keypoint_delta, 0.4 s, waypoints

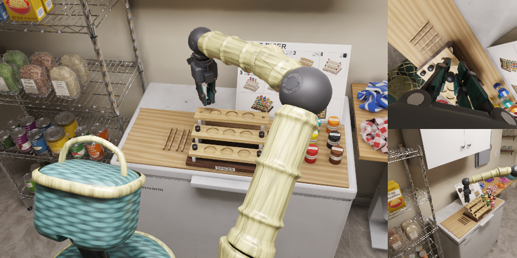R -27 878 1102, 1 100 -1, 93 -1 36, 18. Camera 1077, -6 68 73, 100 8 0

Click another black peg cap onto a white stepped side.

R470526505508500508490500497
